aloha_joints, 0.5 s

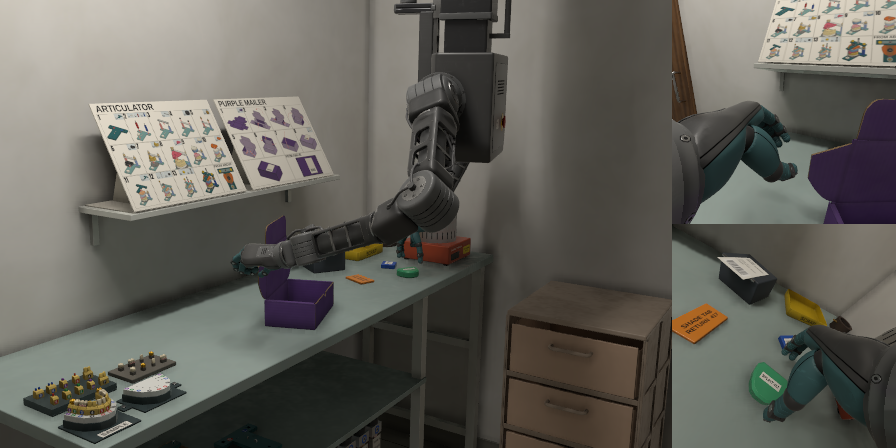R joints -19 81 -54 123 -17 -62 130, 229 -413 68, 0 1 -100, 79 -61 0, 86, tips 15 -4 124, 24 97 125, 6 97 125, -10 40 66. L joints -23 54 -14 108 -47 -9 136, 478 313 181, 47 -55 -69, -88 -33 -33, 35, tips 15 -22 125, 23 -72 125, 6 -72 125, -10 -40 67. Torso joints 588. Base. Camera -300 1972 671, 31 -93 -20, -95 -32 0
[-0.393, 0.942, -0.237, 1.881, -0.814, -0.150, 2.373, 0.36, 0.015, -0.022, 0.125, 0.023, -0.072, 0.125, 0.006, -0.072, 0.125, -0.010, -0.040, 0.067, -0.327, 1.409, -0.934, 2.140, -0.288, -1.074, 2.262, 0.89, 0.015, -0.004, 0.124, 0.024, 0.097, 0.125, 0.006, 0.097, 0.125, -0.010, 0.040, 0.066, 0.588, 0.000, 0.000, 0.000]

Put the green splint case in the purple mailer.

[-0.392, 0.941, -0.238, 1.880, -0.814, -0.150, 2.372, 0.36, 0.015, -0.021, 0.124, 0.023, -0.072, 0.125, 0.006, -0.072, 0.125, -0.010, -0.040, 0.067, -0.315, 1.285, -0.942, 2.002, -0.335, -1.028, 2.232, 0.77, 0.015, 0.004, 0.124, 0.024, 0.091, 0.126, 0.006, 0.090, 0.125, -0.010, 0.040, 0.066, 0.588, 0.000, 0.000, 0.000]
